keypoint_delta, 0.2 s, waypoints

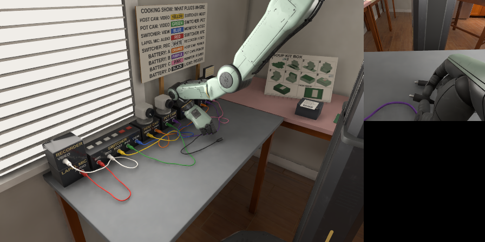R 148 605 991, 42 86 27, 45 6 -89, 0, tips 23 42 128, 25 68 130, 8 54 76, -14 51 67. Base. Camera 635, 0 48 88, 100 -1 0

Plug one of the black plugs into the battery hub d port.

R499486526517498479508499476t502511495i503489494m500500500r500500500
